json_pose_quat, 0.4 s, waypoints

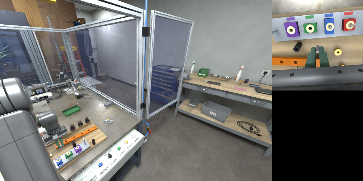R 562 -76 103, 0 0 -100, 0 100 0, 8. Base. Camera -106 -69 707, 61 -67 -42, -74 -67 0
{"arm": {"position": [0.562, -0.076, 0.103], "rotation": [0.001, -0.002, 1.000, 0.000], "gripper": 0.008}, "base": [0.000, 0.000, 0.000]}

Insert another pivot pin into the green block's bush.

{"arm": {"position": [0.515, -0.093, 0.096], "rotation": [-0.002, -0.002, 1.000, -0.001], "gripper": 0.000}}
